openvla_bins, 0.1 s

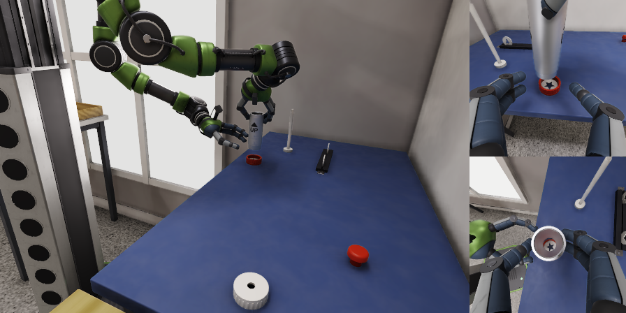R 72 -133 899, 7 56 83, 99 9 -14, 40, tips 0 -28 144, 12 28 146, -12 30 146. L 17 -54 951, 88 46 -14, -35 41 -84, 68, tips 0 43 145, 12 -42 147, -12 -42 147. Base. Camera 366, 4 -93 -37

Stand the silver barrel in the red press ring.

127 134 129 126 128 128 51 128 128 128 128 128 128 128 128 128 133 138 128 128 128 128 139 128 128 128 128 128 128 128 128 128 128 128 128
